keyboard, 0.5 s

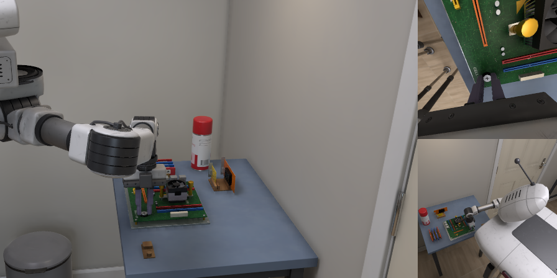R -133 689 1225, 3 99 -11, 97 0 23, 17. Base. Camera 725, 2 36 93, 100 -6 0

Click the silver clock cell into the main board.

> z15
